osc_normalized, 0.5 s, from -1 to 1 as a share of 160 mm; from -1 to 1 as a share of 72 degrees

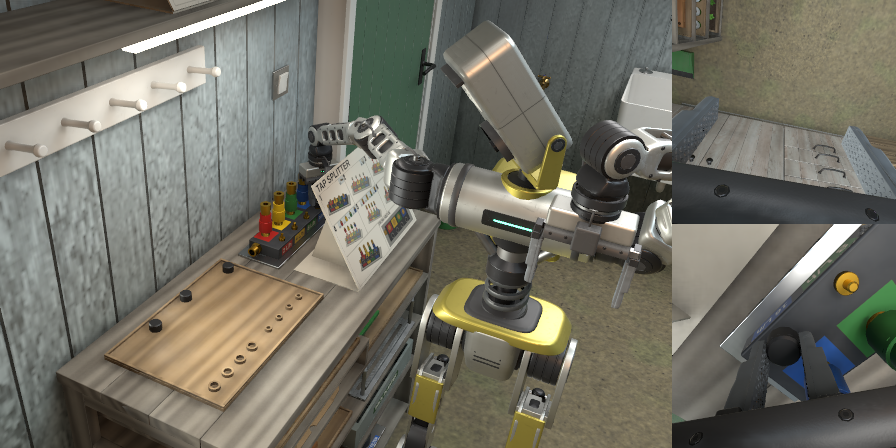R -337 -626 890, 0 0 -100, 84 -54 0, 28. L 381 136 1311, 0 0 -100, 0 100 0, 110. Base. Camera 1250 156 1857, -78 -35 -51, -44 89 6

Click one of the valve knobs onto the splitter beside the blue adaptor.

[0.001, 0.006, -0.098, 0.000, 0.000, 0.000, 0.71, 0.019, 0.029, -0.026, -0.004, 0.002, 0.000, -1.00, 0.002, 0.000, 0.000]
